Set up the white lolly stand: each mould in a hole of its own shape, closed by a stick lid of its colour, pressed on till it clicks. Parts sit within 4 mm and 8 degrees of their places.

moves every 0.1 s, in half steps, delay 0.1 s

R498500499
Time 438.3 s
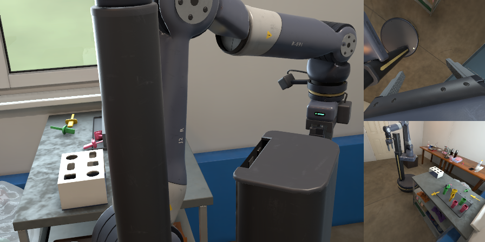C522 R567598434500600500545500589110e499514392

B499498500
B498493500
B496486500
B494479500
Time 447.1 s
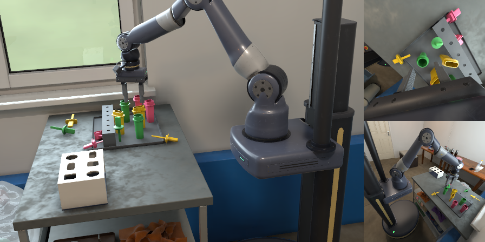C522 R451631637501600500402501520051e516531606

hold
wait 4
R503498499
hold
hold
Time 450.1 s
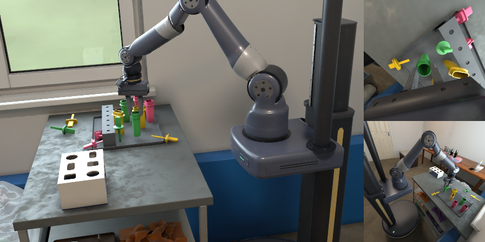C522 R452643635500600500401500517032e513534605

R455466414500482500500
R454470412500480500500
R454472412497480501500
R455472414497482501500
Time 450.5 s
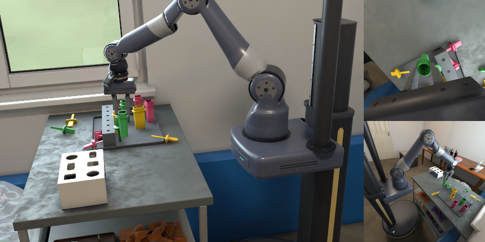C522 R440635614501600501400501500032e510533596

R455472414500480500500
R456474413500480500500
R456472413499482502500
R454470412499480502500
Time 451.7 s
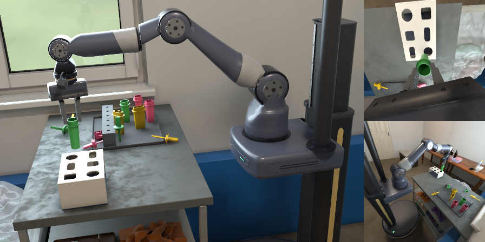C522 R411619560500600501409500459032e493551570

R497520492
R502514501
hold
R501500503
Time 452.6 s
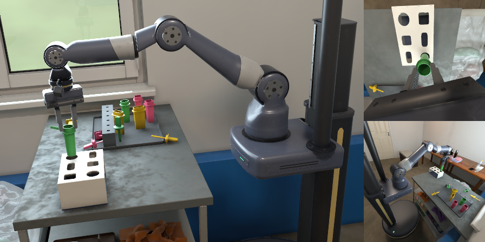C522 R408623555500600500410500456032e491555568

R497534503
R499534502
R504544502
R504556502
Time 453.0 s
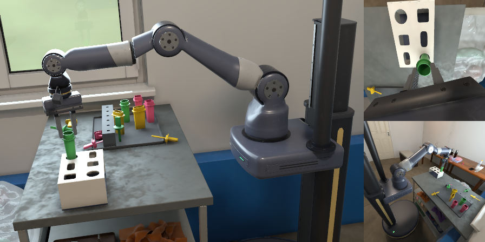C522 R407630555502600500410502456032e489560568

R502562501
R502556501
R502544501
R502530501
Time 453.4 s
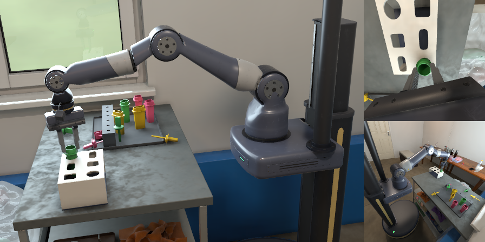C522 R407643555503600500410502456032e487563568

hold
R502508501
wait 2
R502498501
hold
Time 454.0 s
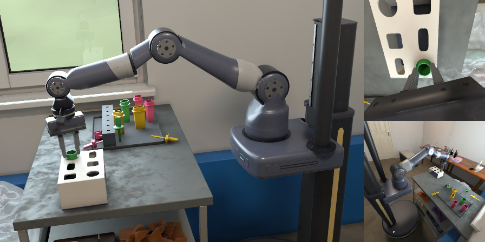C522 R407646555502600500410502456032e486564568

hold
hold
R502498501500500500512
hold
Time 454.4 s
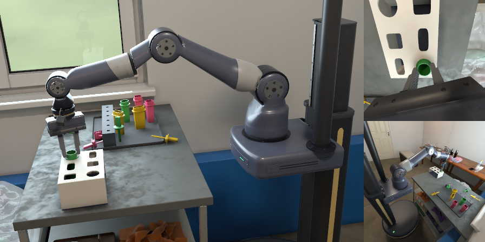C522 R407646555502600500410502456032e486564568

hold
hold
R501492503
R503474508500504500500
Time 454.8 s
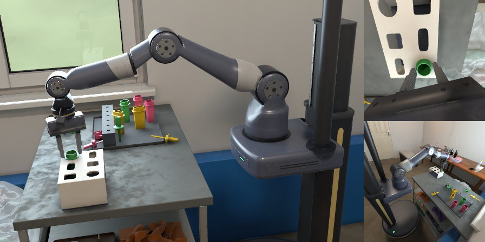C522 R407645555502600500410502456044e486564568

R507462520500516500500
R512466539500532500500
R516474561502548501500
R521486580502562501500
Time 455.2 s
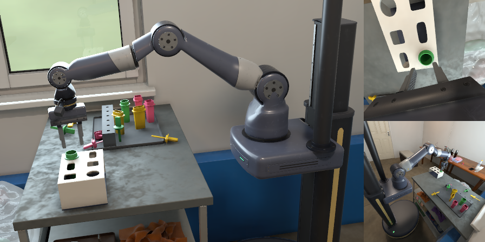C522 R409639561502600500404502472044e488560570

R525492592500570500500
R524496594500572500500
R523496592502572501500
R525496591502572501500
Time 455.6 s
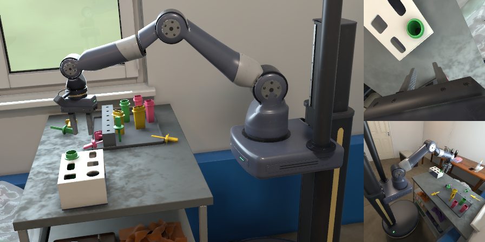C522 R414638581502600500403502525044e492552580

R525496592500574500500
R524496590500572500500
R524496590502572501500
R525496592502572501500
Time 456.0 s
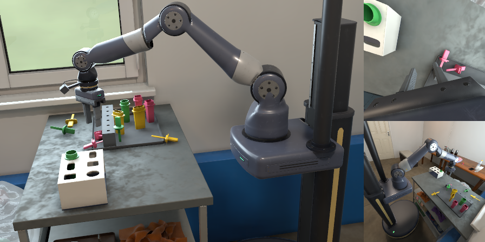C522 R419637601501600499432501573044e495548589

R525496592500572500500
R525496591500572500500
R526496593502574501500
R525496592502574501500
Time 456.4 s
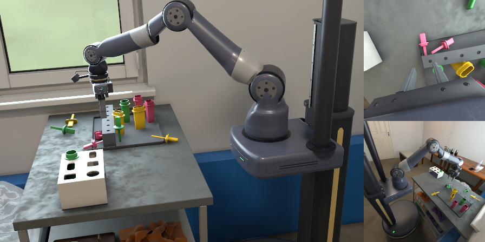C522 R424637621500600499481501598044e498546599

R524496590500572500500
R525496592500574500500
R524498588501570498500
R520500573501558498500
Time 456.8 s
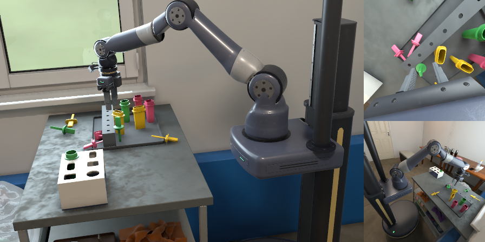C522 R429636641500600499536501593044e501547609

R516504556502544501500
R510508534502526501500
R507512516500512500500
R503510503
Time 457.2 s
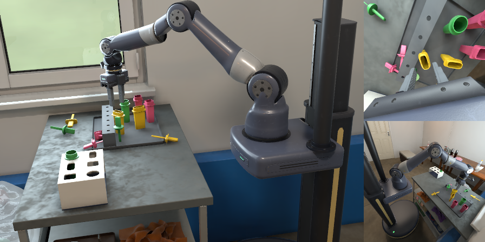C522 R432638652500600500561500579044e502550615

hold
R501500498502500501500
hold
R503498499
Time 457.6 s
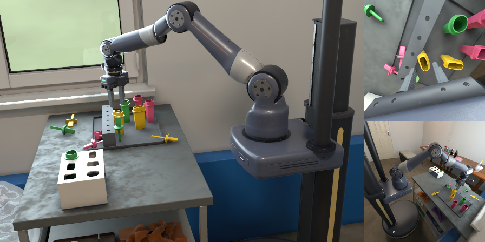C522 R432639652500600500562500579044e501550615

hold
hold
R502520501500500500494
R500540500
R500542500
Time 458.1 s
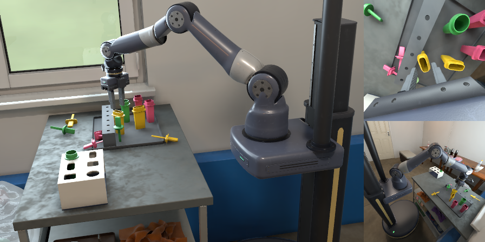C522 R432642652500600500562500579038e501551616

R501530498
R502514501
R503504499
hold
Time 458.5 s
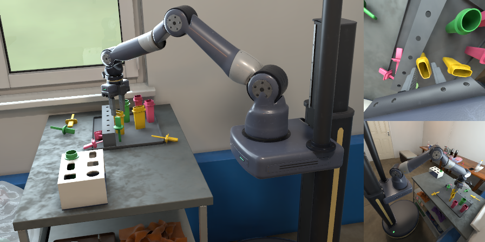C522 R432648652500600500562500579038e499554616

hold
R502498501500500500473
hold
hold
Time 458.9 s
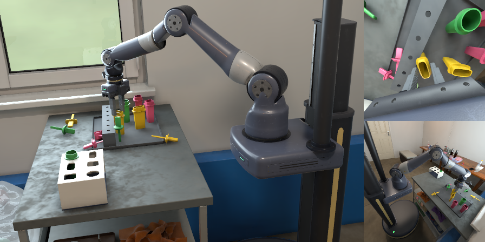C522 R432648652500600500562500579030e499554616

hold
hold
hold
R501494498
R501470498
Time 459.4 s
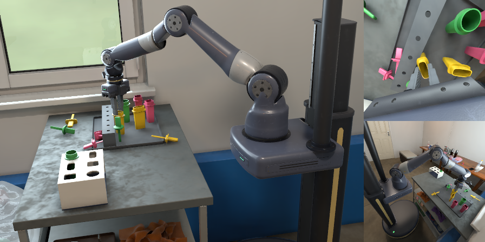C522 R432648652500600500562500579020e499554616

R501442498
R502416501
R502400496
R499400482500504500500
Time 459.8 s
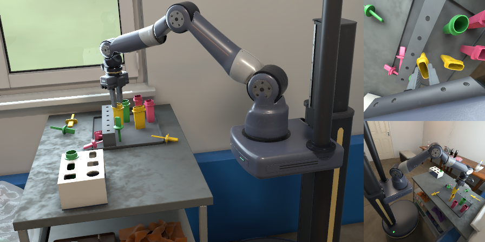C522 R432639652500600500562500579020e502550615

R499414461500508500500
R496440436500514500500
R496466414498518499500
R495486403498520499500
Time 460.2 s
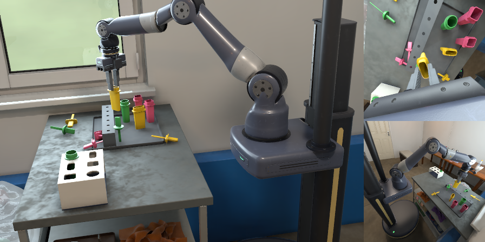C522 R431619644500600501566500575020e506542609

R493496396500522500500
R494502394500524500500
R493502391500524500500
R493500396499522502500
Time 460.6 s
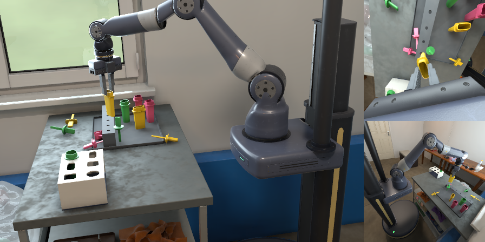C522 R429617625500600500577499564020e507537598

R495502392497522501500
R495502392498524499500
R492500393500524500500
R494500394500522500500
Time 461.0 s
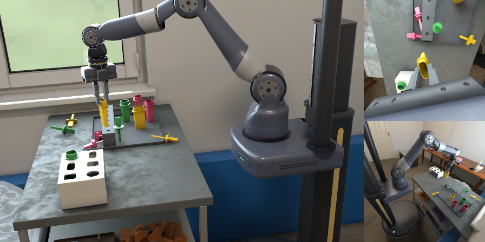C522 R427618598500600500588500548020e507535588

R493502396498522499500
R493502396497524501500
R494502398499522502500
R497506408500520500500
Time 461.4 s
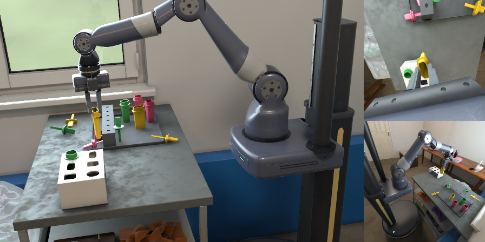C522 R425619575500600500595500531020e506536578

R497512428500516500500
R497516455500510500500
R501518481
R502512494497502501500
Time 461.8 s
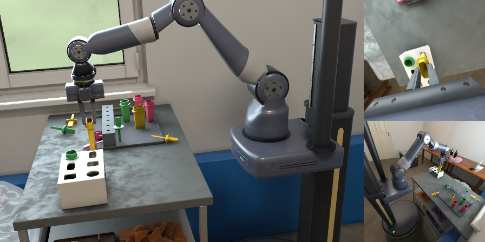C522 R424621559500600501598499520020e504539571

R502504501
R501500503
hold
hold
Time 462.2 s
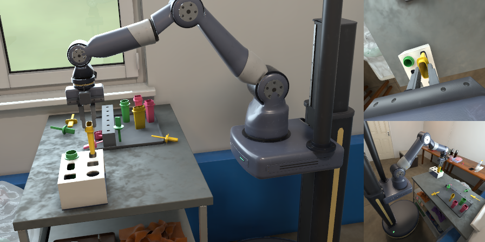C522 R424623558500600500598500519020e503539571

hold
hold
hold
R503498503
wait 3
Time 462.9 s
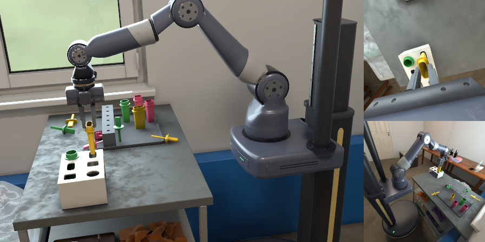C522 R424623558500600500598500519020e503539571

R502512501
R499526502
R499532502
R501534503
R504544502
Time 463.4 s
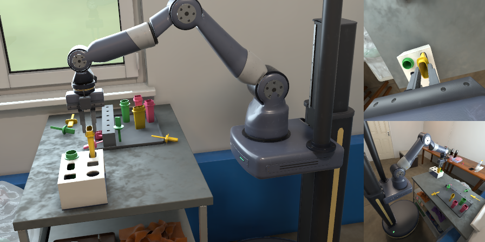C522 R424627558500600500598500519020e502541570

R504552502
R502558501
R502556501
R504546502
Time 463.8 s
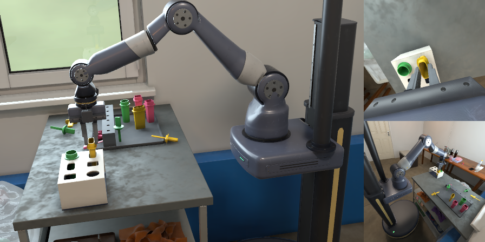C522 R424639558500600500598500519020e499544570

R501528503502500501500
R503512503
hold
hold
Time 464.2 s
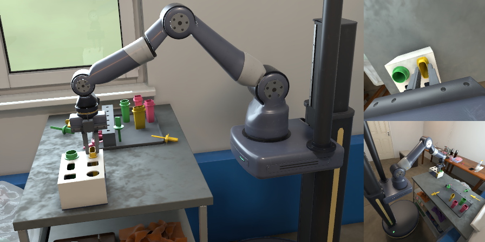C522 R424646558500600500598500519020e497547569

R502498501500500500500
hold
hold
hold
R501498503500500500518
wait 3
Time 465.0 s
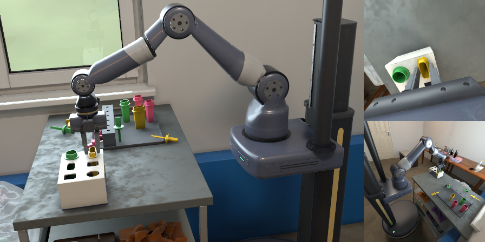C522 R424646558500600500598500519030e497547569

hold
hold
R503490503
R503470508500502500500
R508456523500508500500
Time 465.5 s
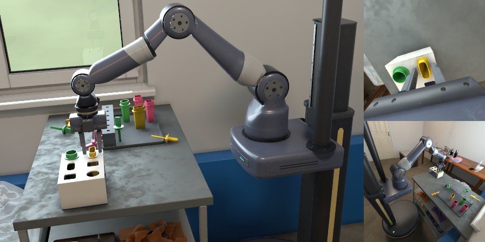C522 R424645558500600500598500519038e497546570

R513452547500516500500
R520460573500524500500
R525476591500532500500
R527486602500536500500
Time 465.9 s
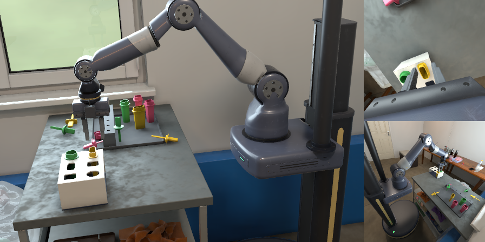C522 R426636568500600500600500508038e502540575

R529492603500536500500
R529496603500536500500
R527496602500536500500
R528494605501536498500
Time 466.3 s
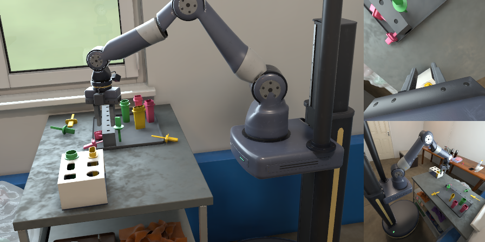C522 R432634590500600500598500480038e506536585

R529494603501536498500
R528494605502536501500
R529496603502536501500
R529496603500536500500
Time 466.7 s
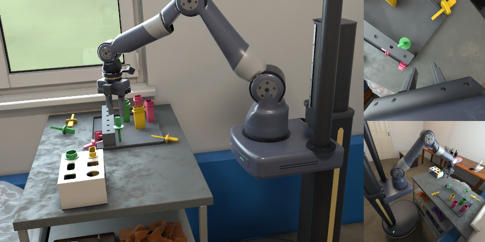C522 R438633613500600500589500454038e510534595

R527496602500536500500
R527496602502536501500
R529494603503536499500
R528496600501536498500
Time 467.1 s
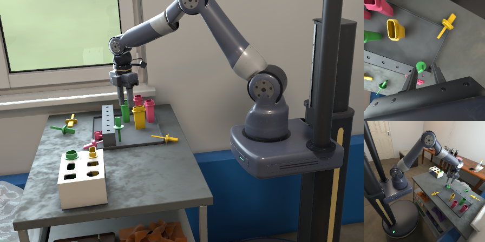C522 R444633636500600500573500431038e512535605

R527498602500536500500
R526504595500534500500
R521514576502526501500
R514522549502518501500
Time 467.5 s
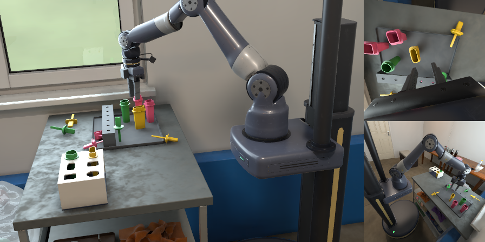C522 R449632655500600499554499416038e514538616

R508524523
R504522506
R501512498
R501504498500500500500
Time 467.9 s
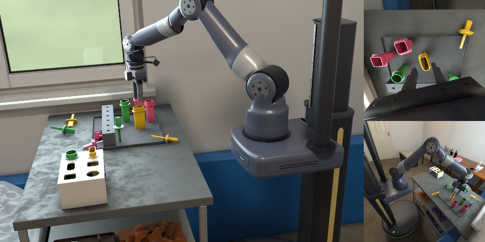C522 R452638664500600500544500410038e513541620

hold
hold
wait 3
R502500496
hold
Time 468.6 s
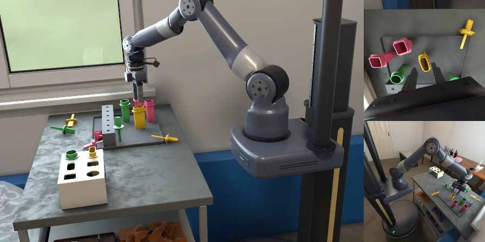C522 R452639664500600500544500410038e512542620

R501498498
hold
hold
R501520498
R500540500
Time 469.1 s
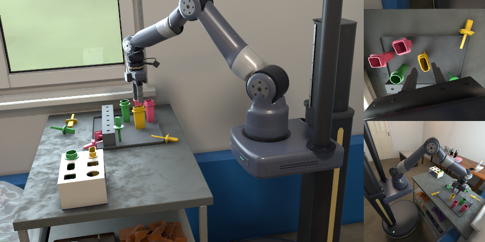C522 R452639664500600500544500410038e512542620

R500544500
R500532500
R501516498
hold
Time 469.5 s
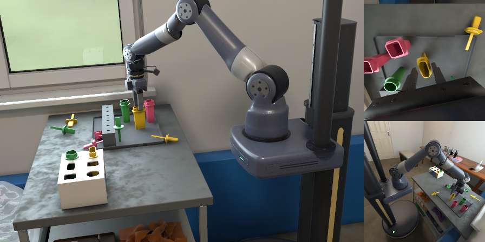C522 R451648664500600500544500410038e510545622

R503498499
hold
hold
hold
R501498498500500500473
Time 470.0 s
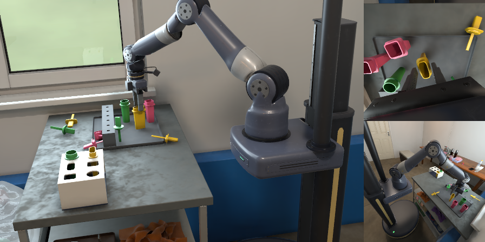C522 R452648664500600500544500410038e510545622

hold
hold
hold
hold
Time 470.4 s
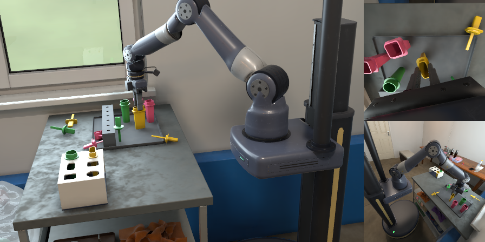C522 R451648664500600500544500410021e510545622

hold
R502484501
R502458501
R500430494500498500500
R495410485500496500500
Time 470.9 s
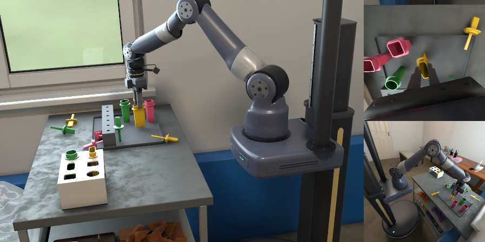C522 R451644664500600500544500410020e511544621

R491404470500490500500
R486412451500484500500
R479428431500480500500
R475448414500476500500
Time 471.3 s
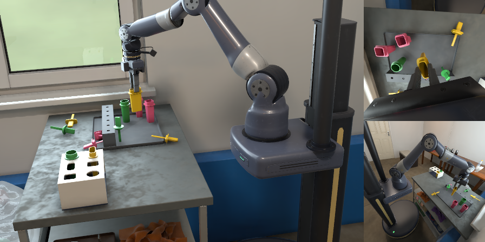C522 R449624658500600500551500414020e515536615

R472470406500474500500
R469484401498470499500
R470496399498470499500
R468498398500470500500
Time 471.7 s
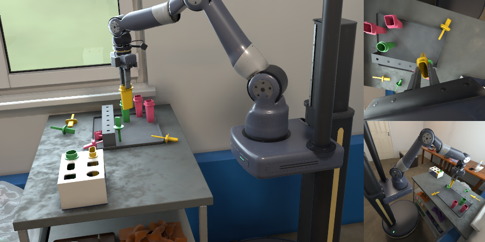C522 R443617638500600500567500426020e516532605

R468498398500470500500
R470498399499470502500
R468498398499470502500
R470498399498470499500
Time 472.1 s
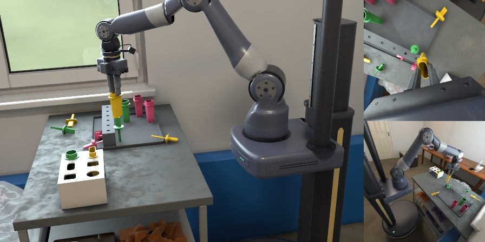C522 R436617616500600501582500443020e513531595

R469500401498470499500
R469500401500470500500
R470500399500470500500
R470498399499470502500
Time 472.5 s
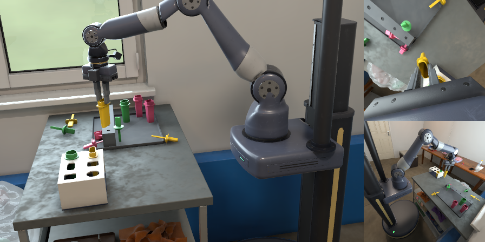C522 R429617594501600501593500463020e509534586

R471500402497472501500
R470498399498470499500
R469500401500470500500
R469500401499470502500
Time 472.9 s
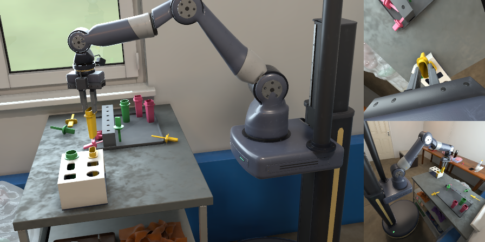C522 R422617571501600500599499485020e503539577

R471502403499472502500
R471504403500472500500
R474510411498474499500
R478516428497478501500
